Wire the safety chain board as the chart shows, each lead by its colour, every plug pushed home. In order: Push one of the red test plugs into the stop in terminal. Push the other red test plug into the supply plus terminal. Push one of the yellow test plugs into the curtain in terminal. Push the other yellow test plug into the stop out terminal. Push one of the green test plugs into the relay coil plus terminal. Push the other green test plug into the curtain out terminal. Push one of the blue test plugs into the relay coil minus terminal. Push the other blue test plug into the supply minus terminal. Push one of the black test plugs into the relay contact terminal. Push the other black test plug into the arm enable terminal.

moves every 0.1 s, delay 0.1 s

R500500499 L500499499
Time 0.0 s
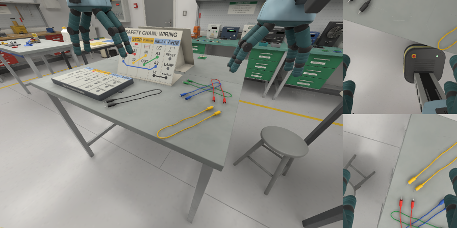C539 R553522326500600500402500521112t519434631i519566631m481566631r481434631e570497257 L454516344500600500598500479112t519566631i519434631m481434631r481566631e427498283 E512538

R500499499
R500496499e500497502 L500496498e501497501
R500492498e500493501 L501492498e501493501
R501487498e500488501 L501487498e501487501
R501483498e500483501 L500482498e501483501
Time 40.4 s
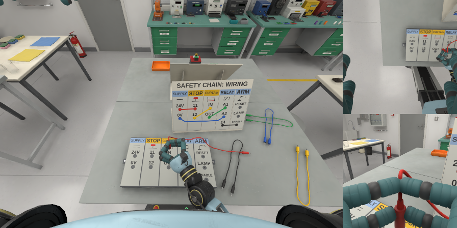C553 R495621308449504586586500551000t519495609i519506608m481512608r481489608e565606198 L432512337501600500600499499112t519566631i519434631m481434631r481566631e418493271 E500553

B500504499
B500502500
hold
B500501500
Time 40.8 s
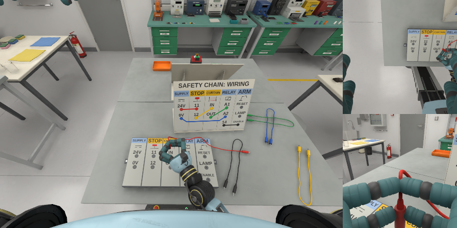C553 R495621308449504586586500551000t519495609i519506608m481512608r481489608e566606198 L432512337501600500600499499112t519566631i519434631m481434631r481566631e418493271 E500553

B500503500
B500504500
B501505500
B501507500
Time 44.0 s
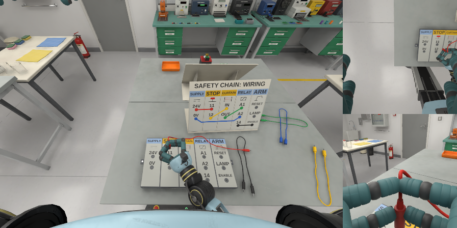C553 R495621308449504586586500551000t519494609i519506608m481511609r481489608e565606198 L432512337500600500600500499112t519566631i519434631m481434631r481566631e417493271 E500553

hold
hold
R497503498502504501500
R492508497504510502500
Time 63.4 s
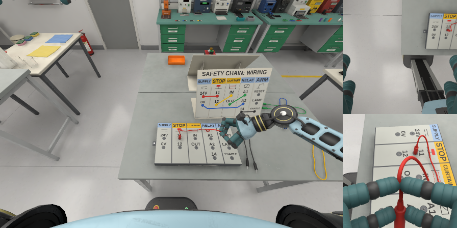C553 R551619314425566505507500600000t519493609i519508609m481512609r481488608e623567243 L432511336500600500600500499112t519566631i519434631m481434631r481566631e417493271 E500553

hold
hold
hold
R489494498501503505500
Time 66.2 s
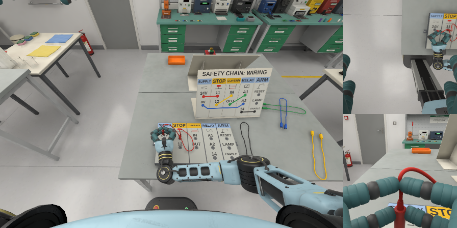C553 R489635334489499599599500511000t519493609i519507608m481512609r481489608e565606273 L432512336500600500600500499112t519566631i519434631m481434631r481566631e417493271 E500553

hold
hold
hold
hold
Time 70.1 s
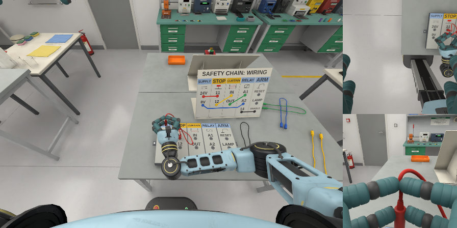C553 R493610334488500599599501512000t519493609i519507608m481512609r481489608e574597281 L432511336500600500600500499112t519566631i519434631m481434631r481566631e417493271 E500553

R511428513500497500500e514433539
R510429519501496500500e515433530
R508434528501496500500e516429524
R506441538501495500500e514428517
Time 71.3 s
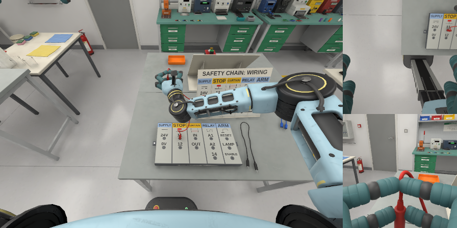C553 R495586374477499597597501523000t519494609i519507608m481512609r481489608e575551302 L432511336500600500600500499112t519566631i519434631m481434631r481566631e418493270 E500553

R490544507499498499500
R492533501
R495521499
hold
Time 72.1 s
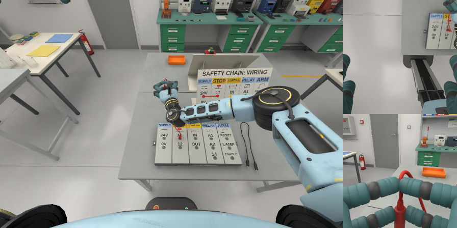C553 R491601377475500597597500525000t519494609i519506608m481512609r481489608e567562302 L432511336500600500600500499112t519566631i519434631m481434631r481566631e418493270 E500553

hold
R501499498
hold
R501499498
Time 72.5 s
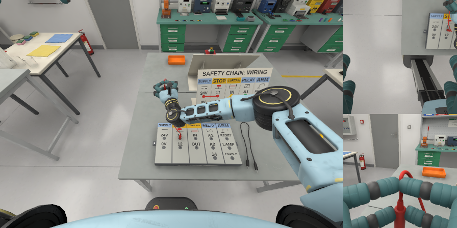C553 R491601377475500597597500525000t519494609i519506608m481512609r481489608e567562302 L432511336500600500600500499112t519566631i519434631m481434631r481566631e418493270 E500553

hold
hold
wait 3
R500501499
R498511501500499501500
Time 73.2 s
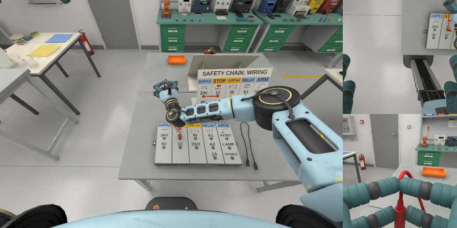C553 R491601377475500597597500525000t519494609i519506608m481512609r481489608e567562302 L432511336500600500600500499112t519566631i519434631m481434631r481566631e418493270 E500553

R495524503500497501500
R490542503500496500500
R488556499500496500500
R488561484500498500500
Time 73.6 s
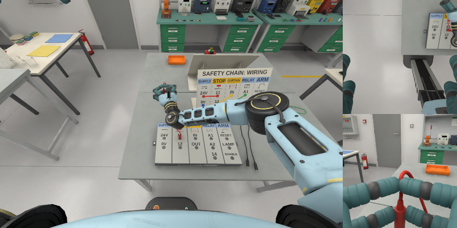C553 R488610379472500596596501528000t519494609i519506608m481512609r481489608e564566301 L432511336500600500600500499112t519566631i519434631m481434631r481566631e418493270 E500553

R491558466500501500500
R496546447500505500500
R501534434500508500500e492527486
R505525428500510500500
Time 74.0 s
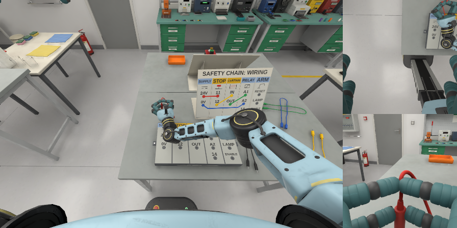C553 R486628367474500596596501526000t519494609i519506608m481512609r481489608e557578297 L432511336500600500600500499112t519566631i519434631m481434631r481566631e418493270 E500553

R507519427500510500500
R508515432500510500500
R508511440501508500500
R508508453501507500500
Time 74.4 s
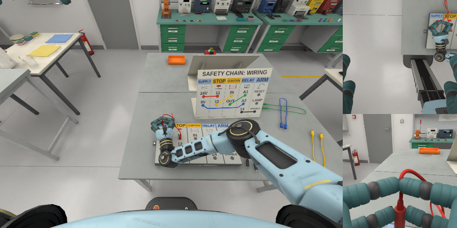C553 R488634345484501599599501516000t519494609i519506608m481512609r481489608e557586293 L432512336500600500600500499112t519566631i519434631m481434631r481566631e417493270 E500553

R506505465
R504502479
R503500489
R502500495500501500500
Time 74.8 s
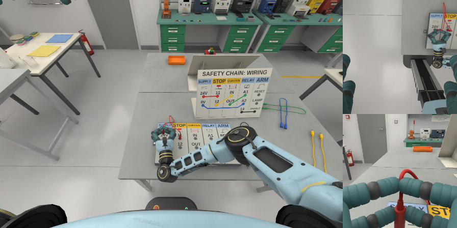C553 R489636335488500599599500512000t519494609i519506608m481512609r481489608e556590290 L432512336500600500600500499112t519566631i519434631m481434631r481566631e418493270 E500553

hold
hold
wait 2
R501505498502500499500t500509492i500487490m500486489r500513490
R501510498504500498500t500510492i500486489m500485488r500515489
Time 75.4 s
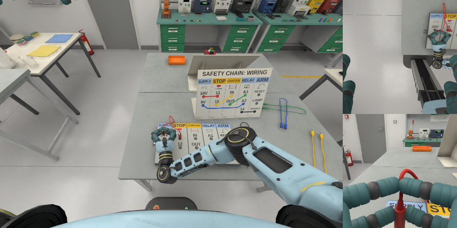C553 R489636334489500599599500511000t519494609i519506608m481512609r481489608e556591289 L432512336500600500600500499112t519566631i519434631m481434631r481566631e418493270 E500553

R501514497504500497500t500510491r500515488
R501514497504500497500
R501512497503500497500e496511490
R501510498e499511490
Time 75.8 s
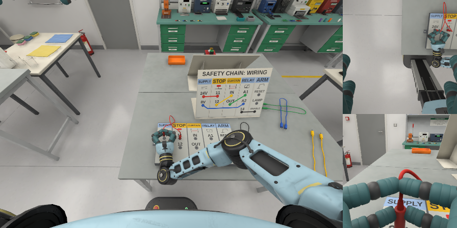C553 R489640334489496599599497511000t519494609i519505607m481511609r481489608e554593287 L432512336500600500600500499112t519566631i519434631m481434631r481566631e418493270 E500553

R501508498
R501507498
R501505498
R501505499
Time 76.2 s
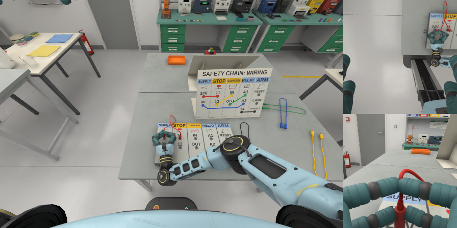C553 R489643333489495599599495511000t519494609i519505607m481511609r481489608e553596284 L432512336500600500600500499112t519566631i519434631m481434631r481566631e418493270 E500553

hold
hold
Rm500485487
hold
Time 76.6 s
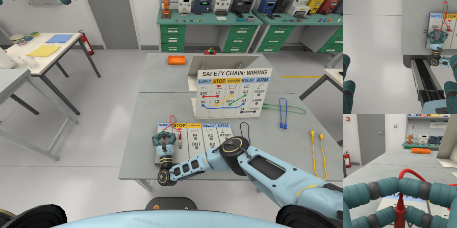C553 R489644333489495599599495511000t519494609i519505607m481511609r481489608e553597284 L432512336500600500600500499112t519566631i519434631m481434631r481566631e418493271 E500553

hold
R501503499
R501505499
R501507499
R501508499
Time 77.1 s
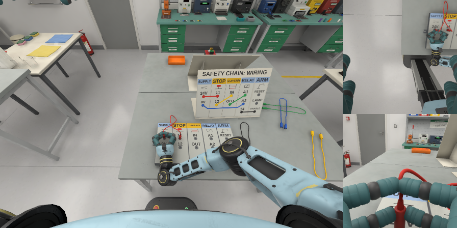C553 R489645333489495599599495511000t519494609i519505607m481511609r481489608e553597284 L432512336500600500600500499112t519566631i519434631m481434631r481566631e418493271 E500553

R501508499
R502509499
R502510499
R501509500
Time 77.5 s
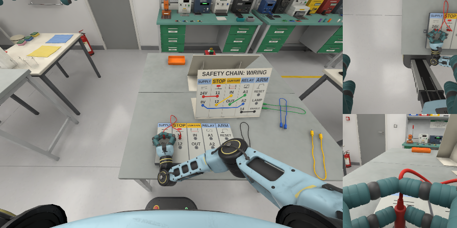C553 R489647334489495599599495511000t519494609i519505607m481511609r481489608e552598283 L432512337500600500600500499112t519566631i519434631m481434631r481566631e418493271 E500553

hold
R501507499
hold
hold
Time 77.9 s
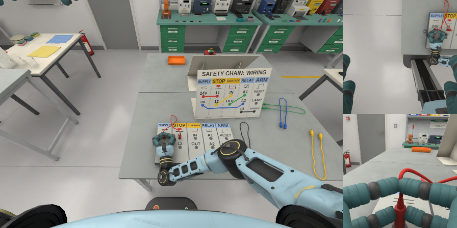C553 R489647334489495599599495511000t519494609i519505607m481511609r481489608e551599283 L432512337500600500600500499112t519566631i519434631m481434631r481566631e417493272 E500553

R501504499t500508493i500489491m500487489r500512490
R501502499t500497498i500501498m500497496r500502497
R501500499t500486501i500516503m500510501r500489502
R502499499t500482502i500519504m500515502r500485503
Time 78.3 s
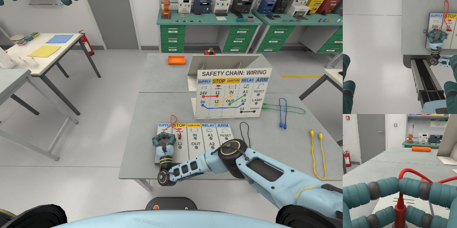C553 R489647334489496599599495511000t519493608i519505607m481512609r481489608e551598283 L432512337500600500600500499112t519566631i519434631m481434631r481566631e418493272 E500553

R502498498t500481503i500522504m500516503r500483503
R502496495t500490502i500513502m500510502r500490502
R502494490t500496500i500506500m500504500r500496500
R503492486i500501500
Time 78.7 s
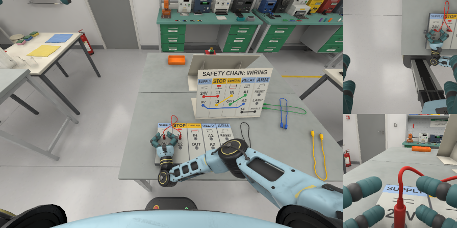C553 R490647333489495599599495511036t519474611i519526611m481526611r481474611e552598282 L432512336500600500600500499112t519566631i519434631m481434631r481566631e418493270 E500553

R503484483e512500501
R503472482e518497504
R504452487499501500500
R508435494496503500500
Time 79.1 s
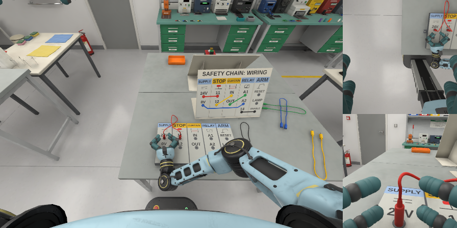C553 R490643328489496599599495511037t519474610i519527611m481526610r481474610e556598283 L432512336501600500600499499112t519566631i519434631m481434631r481566631e418493271 E500553

R524432506489507500500e536467526
R543439515482513500500e545463523
R561454520478517500500
R572467521476519501500
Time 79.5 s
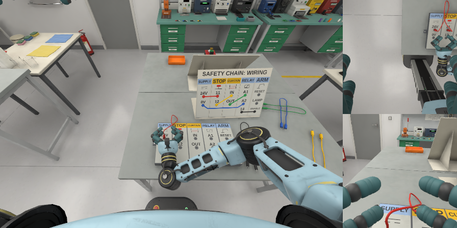C553 R497624329495507600600496505037t519474610i519527611m481526610r481474610e567589290 L432512336501600500600499499112t519566631i519434631m481434631r481566631e418493271 E500553

R579479520475519502500e562469496
R583487518475518504500e561457495
R584493514475517505500e560444493
R584496511476517506500e558441486
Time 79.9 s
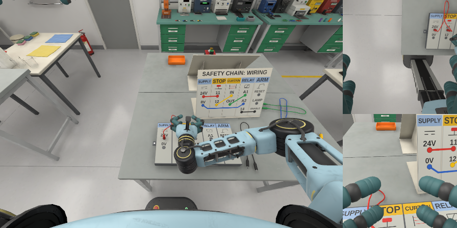C553 R521616335514535593599496486037t519474610i519527611m481526610r481474610e587578290 L432511336500600500600500499112t519566631i519434631m481434631r481566631e417493270 E500553

R580499508477523507500e547456481
R574501505479530509500e534473480
R567503503481536510500
R563504502483539511500
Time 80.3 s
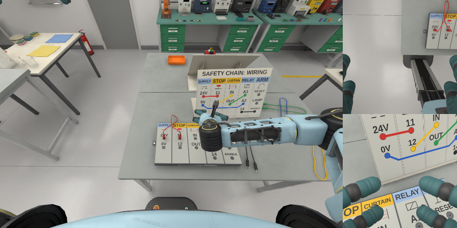C553 R547616338530558576594498465037t519474610i519527611m481526610r481474610e603563285 L432511336500600500600500499112t519566631i519434631m481434631r481566631e417493270 E500553

R559505501485540512500
R557505500487540512500
R555506498489540513500
R554506497491540514500
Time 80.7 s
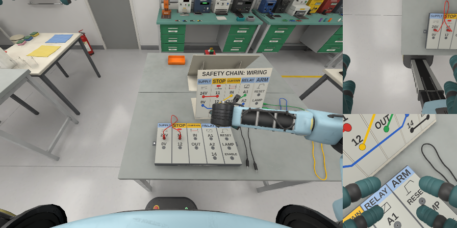C553 R567619338548574547570499429037t519474610i519527611m481526610r481474610e608561280 L432512336500600500600500499112t519566631i519434631m481434631r481566631e417493270 E500553

R553507495493540515500
R552507494494540515500
R551507493496540516500
R550507492498540516500
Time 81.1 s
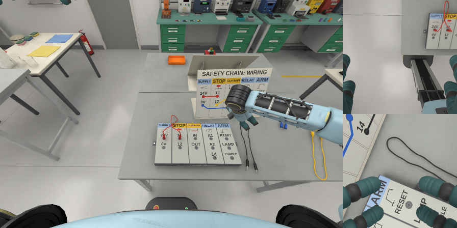C553 R585621336549586517532500405037t519474610i519527611m481526610r481474610e613560275 L432512336500600500600500499112t519566631i519434631m481434631r481566631e417493270 E500553

R549508492500540515500
R548508490501540515500
R547509489503540514500
R546509488505540514500
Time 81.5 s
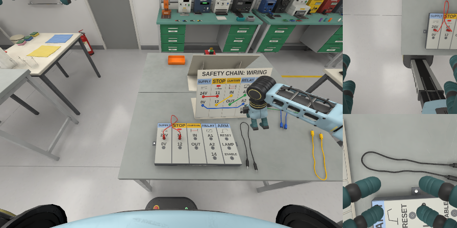C553 R601625333535594496487500401037t519474610i519527611m481526610r481474610e617559269 L432512336500600500600500499112t519566631i519434631m481434631r481566631e417493270 E500553

R546509487506540513500
R545509486507540512500
R544510485508540510500
R542511484509540509500
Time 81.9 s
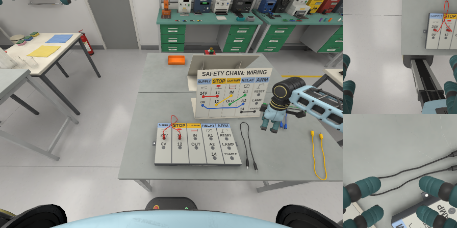C553 R615628329517598489445500417037t519474610i519527611m481526610r481474610e620558261 L432511336500600500600500499112t519566631i519434631m481434631r481566631e417493270 E500553

R541511483509541507500
R540511482509541506500
R538512482507541504500
R536513481506542502500
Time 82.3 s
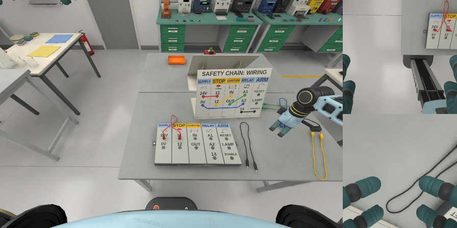C553 R628632325504600495413500450037t519474610i519527611m481526610r481474610e623557253 L432511336500600500600500499112t519566631i519434631m481434631r481566631e417493270 E500553

R534514482504542501500
R533514482503542500500
R530516482502542500500
R527517483501542500500
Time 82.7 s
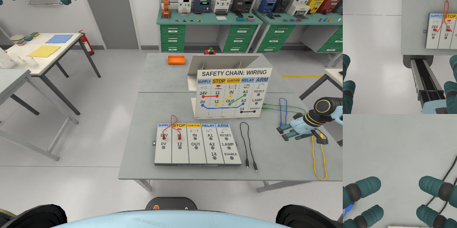C553 R640637319500600499400500495037t519474610i519527611m481526610r481474610e624556249 L432512336500600500600500499112t519566631i519434631m481434631r481566631e417493271 E500553

R522517485501539500500
R517517487500534499500
R511516491500524499500
R507516493500515499500
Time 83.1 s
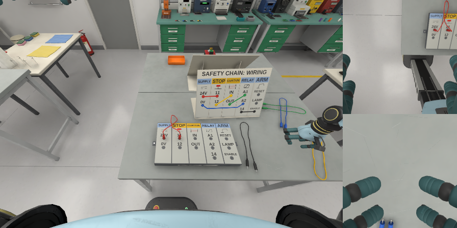C553 R648643314499600500408499539037t519474610i519527611m481526610r481474610e624557248 L432511336500600500600500499112t519566631i519434631m481434631r481566631e417493271 E500553

R503511496
hold
hold
hold
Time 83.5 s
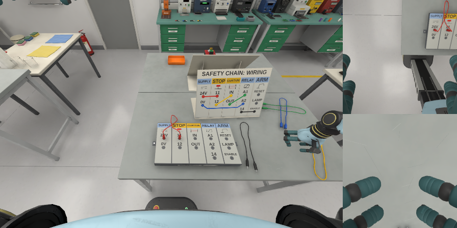C553 R650647313500600500414500551037t519474610i519527611m481526610r481474610e624558249 L432512336500600500600500499112t519566631i519434631m481434631r481566631e417493271 E500553

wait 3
R498498499
R497498499
hold
R498499499
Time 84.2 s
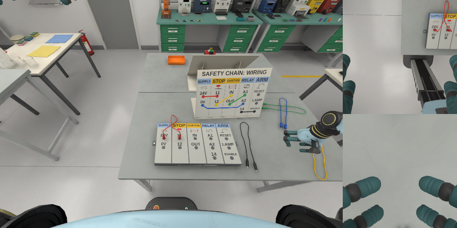C553 R650647313500600500414500551037t519474610i519527611m481526610r481474610e624558248 L432512336500600500600500499112t519566631i519434631m481434631r481566631e417493271 E500553

hold
hold
B501497500
B505490500
B509479499
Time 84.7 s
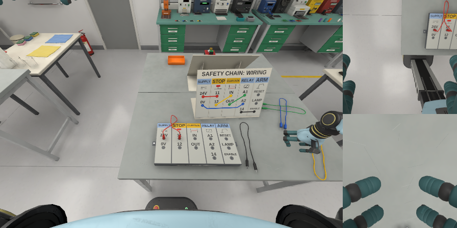C553 R650647313501600500414500551037t519474610i519527611m481526610r481474610e625558249 L432512336501600500600499499112t519566631i519434631m481434631r481566631e417493271 E500553

B514469499
B518460499
B521453499
B523448499
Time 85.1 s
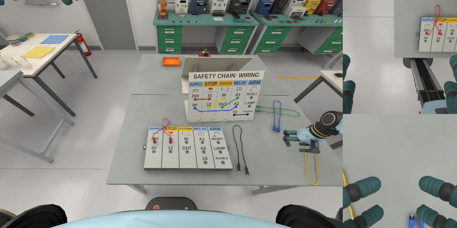C553 R650647313501600500414500551037t519474610i519527611m481526610r481474610e622558248 L432512337501600500600499499112t519566631i519434631m481434631r481566631e416493270 E500553

B524446499
B523446499
B522448499
B521453499
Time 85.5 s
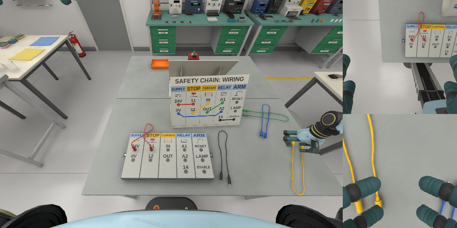C553 R650648313500600500414500551037t519474610i519527611m481526610r481474610e621558247 L432511336500600500600500499112t519566631i519434631m481434631r481566631e413493269 E500553

B518461499
B513470499
B508480499
B504491499
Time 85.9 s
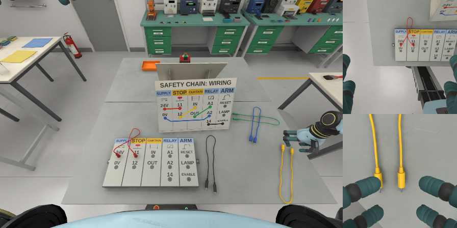C553 R649648312500600500414500551037t519474610i519527611m481526610r481474610e621558247 L431511336500600500600500499112t519566631i519434631m481434631r481566631e413493269 E500553

hold
hold
hold
hold
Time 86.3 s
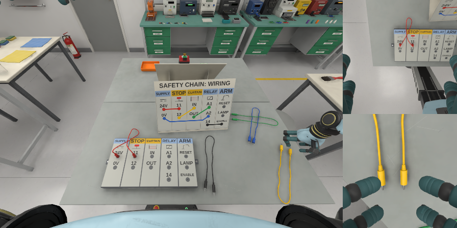C553 R650647313501600500414500551037t519474610i519527611m481526610r481474610e625558248 L431512336501600500600499499112t519566631i519434631m481434631r481566631e417493271 E500553

hold
hold
hold
hold
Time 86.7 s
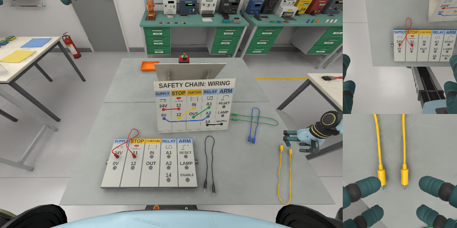C553 R650648313500600500414500551037t519474610i519527611m481526610r481474610e624558248 L432511336500600500600500499112t519566631i519434631m481434631r481566631e416493270 E500553

hold
hold
hold
hold
